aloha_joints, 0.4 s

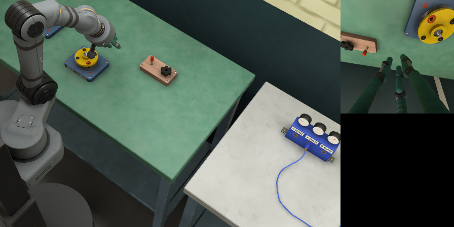R joints -27 35 -3 133 16 23 -89, 573 58 132, 52 5 -85, -72 56 -41, 28. Torso joints 691. Base. Camera -292 -707 1401, 49 26 -83, 59 -80 9
[-0.472, 0.610, -0.052, 2.327, 0.281, 0.402, -1.558, 0.22, 0.691, 0.000, 0.000, 0.000]

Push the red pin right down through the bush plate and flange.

[-0.387, 0.596, 0.073, 2.159, 0.180, 0.496, -1.578, 0.22, 0.691, 0.000, 0.000, 0.000]
